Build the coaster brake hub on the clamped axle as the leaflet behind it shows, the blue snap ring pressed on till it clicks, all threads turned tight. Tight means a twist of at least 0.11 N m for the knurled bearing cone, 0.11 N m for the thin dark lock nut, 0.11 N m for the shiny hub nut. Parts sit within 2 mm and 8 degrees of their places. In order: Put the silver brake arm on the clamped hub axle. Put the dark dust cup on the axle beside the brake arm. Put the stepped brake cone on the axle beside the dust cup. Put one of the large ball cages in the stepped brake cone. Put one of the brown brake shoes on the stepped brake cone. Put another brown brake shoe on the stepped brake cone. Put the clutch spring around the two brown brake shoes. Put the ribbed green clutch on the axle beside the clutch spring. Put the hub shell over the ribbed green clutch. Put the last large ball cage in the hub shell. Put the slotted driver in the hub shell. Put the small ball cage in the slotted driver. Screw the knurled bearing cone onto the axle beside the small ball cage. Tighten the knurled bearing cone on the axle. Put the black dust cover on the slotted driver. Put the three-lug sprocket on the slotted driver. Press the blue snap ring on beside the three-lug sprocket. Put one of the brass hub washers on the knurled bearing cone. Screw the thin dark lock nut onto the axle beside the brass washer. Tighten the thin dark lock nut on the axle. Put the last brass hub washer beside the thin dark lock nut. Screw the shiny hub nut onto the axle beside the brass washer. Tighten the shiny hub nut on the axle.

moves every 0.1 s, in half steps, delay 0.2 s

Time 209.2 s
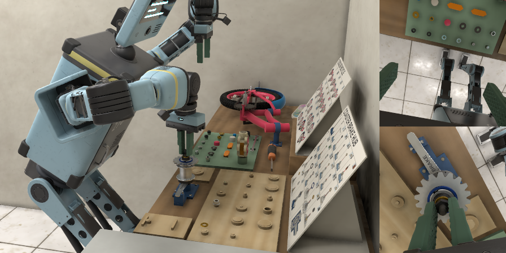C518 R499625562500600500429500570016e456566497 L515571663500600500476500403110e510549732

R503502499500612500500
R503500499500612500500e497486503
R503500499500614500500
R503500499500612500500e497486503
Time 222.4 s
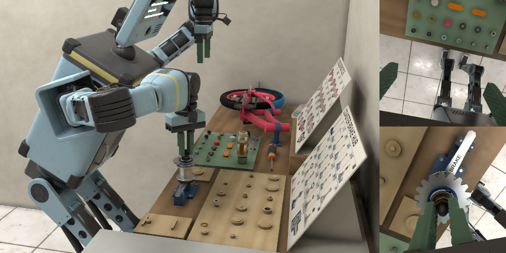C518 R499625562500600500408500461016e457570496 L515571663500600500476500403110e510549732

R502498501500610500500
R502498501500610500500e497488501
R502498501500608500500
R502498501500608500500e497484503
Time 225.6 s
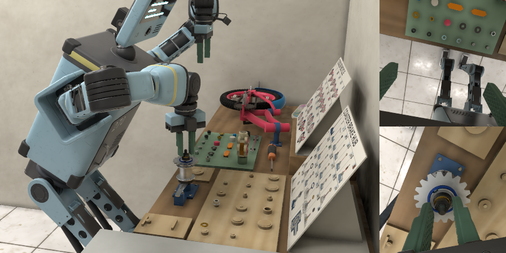C518 R499625561500600500579500561025e455560498 L515571663500600500476500403110e510549732

R500502500501392498500
R500500500501390498500
R500500500500390500500e501510496
R500500500500392500500
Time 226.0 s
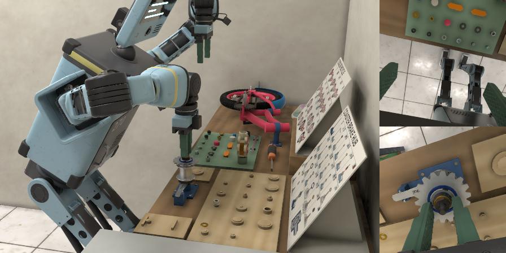C518 R499625562500600500521500598025e456563497 L515571663500600500476500403110e510550732

R499500502500392500500
R500500500500392500500e504512499
R500500500500392500500
R500500500501390498500
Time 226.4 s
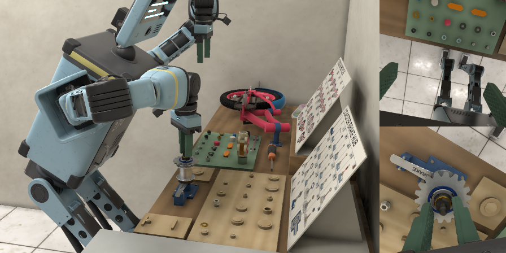C518 R499625562500600500444500583025e456566497 L515571663500600500476500403110e510549732

R500500500501390498500e501510498
R500500500500392500500
R500500500500392500500
R500500500500390500500e503510499
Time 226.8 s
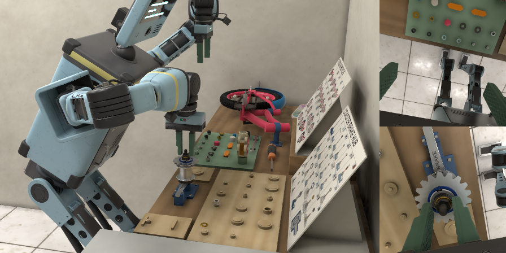C518 R499625562500600501401500517025e457568496 L515571663500600500476500403110e510549732

R500500500498392499500
R500500500500392500500
R500500500500390500500e501508498
R500500500501392498500
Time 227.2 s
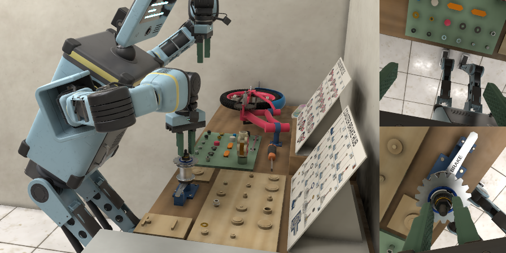C518 R499625562500600500419500441025e457570496 L515570663500600500476500403110e510549732

R500500500500392500500
R500500500500392500500e501506498
R502500501500398500500
R500500500500436500500
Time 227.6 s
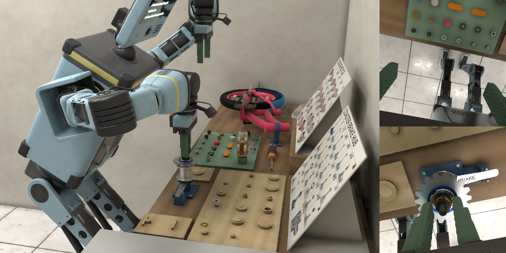C518 R499625562500600500487500401025e458573496 L515571663500600500476500403110e510550732

R500502500500476500500
hold
R500500500500500500475
hold
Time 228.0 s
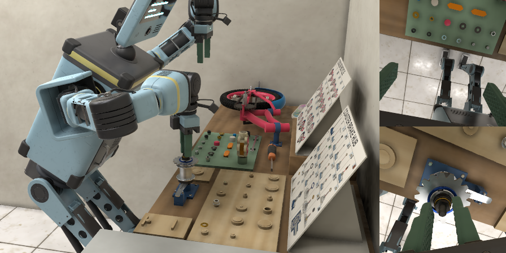C518 R499625562500600500535500406025e458574496 L515571663500600500476500403110e510549732

hold
hold
R500500500498508499500
R500500500500540500500
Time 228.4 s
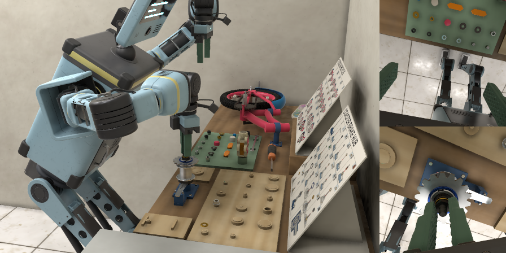C518 R499625562500600501535501406016e458574496 L515571663500600500476500403110e510549732

R500500500500576500500
R500500500500594500500e497488501
R500500500500598500500
R500500500500598500500
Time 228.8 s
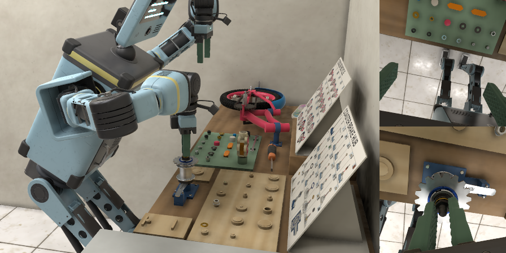C518 R499625562500600500507500400016e458574496 L515571663500600500476500403110e510549732

R500500500500596500500e497488501
R500500500500596500500
R500500500500598500500
R500500500502598501500e497488503
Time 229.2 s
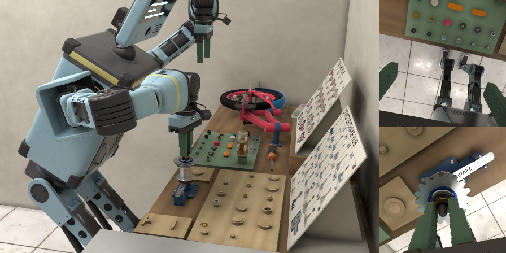C518 R499625561500600500433500426016e457571496 L515570663500600500476500403110e510549732

R500498500502598501500
R501498503500598500500
R501498503500598500500e499490502
R502498501500598500500
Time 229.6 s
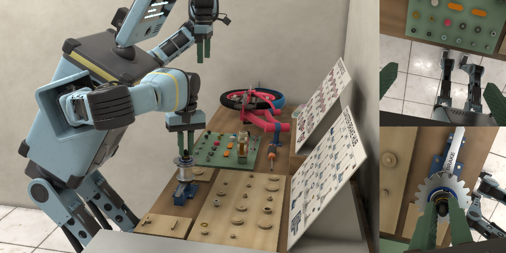C518 R499625561500600500401500490016e457569496 L515571663500600500476500403110e510549732

R502498501500594500500e496486501
R502498501500582500500
R502498501500570500500
R502498501500562500500
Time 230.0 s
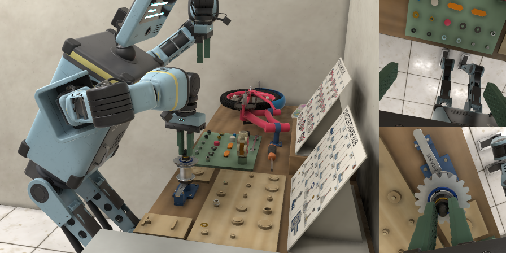C518 R498625561500600500413500550016e457567497 L515571663500600500476500403110e510550732

R504498501500560500500e499490502
R504498501500560500500
R504498501501560498500
R504498501501562498500
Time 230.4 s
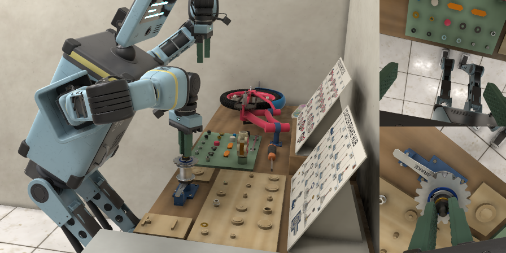C518 R498625561500600500447500585016e456566497 L515570663500600500476500403110e510549732

R504498501500562500500e497490501
R503498499500562500500
R500500500500484500500
hold
